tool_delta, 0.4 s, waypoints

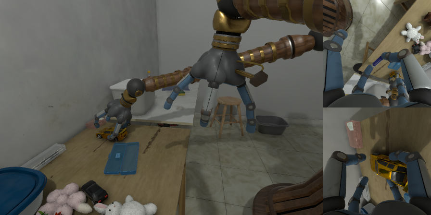R -290 375 754, -60 77 21, 28 45 -85, 98, tips 0 -57 179, 60 0 179, -1 61 179, -56 0 179. L 118 183 415, -14 98 13, -38 7 -92, 44, tips 0 31 178, 115 0 177, 0 -32 178, -116 0 177. Camera 433, -1 35 94, 100 4 0

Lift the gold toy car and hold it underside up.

R536504479500500500484t500500500i491504498m505489498r500500500 L500499500500500500485t500489495i500500500m500516493r500500500
